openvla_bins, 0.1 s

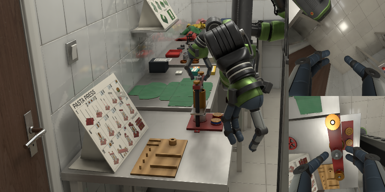R 245 -88 1826, 7 94 32, 96 2 -27, 42, tips 0 -29 146, 12 29 147, -12 29 147. L 231 103 938, 6 95 32, 49 25 -84, 36, tips 0 27 145, 12 -26 146, -12 -26 147. Base. Camera 1522, -7 -95 -32

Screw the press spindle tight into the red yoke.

128 128 128 128 128 128 72 128 129 128 128 126 128 128 126 128 128 128 128 128 128 128 74 128 128 128 128 128 128 128 128 128 128 128 128
